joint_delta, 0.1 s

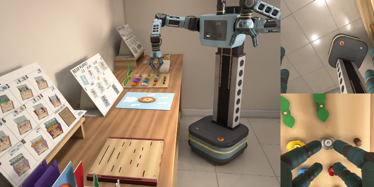R joints 109 49 -125 100 -81 68 103, 486 -244 870, 1 0 -100, -54 84 0, 14, tips 19 -15 131, 19 15 132, -19 16 131, -19 -15 131. L joints 118 86 -87 121 -71 115 -36, 342 356 1086, 0 0 -100, 25 -97 0, 112, tips 19 66 131, 19 -66 131, -19 -66 131, -19 66 131. Torso joints 659. Base. Camera 1607 1060 1343, -55 -75 -37, -79 61 -7

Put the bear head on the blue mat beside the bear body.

R528689495618430557501501t500499500i500500500m500500500r500500500 L500500500501499500500500 B500500500
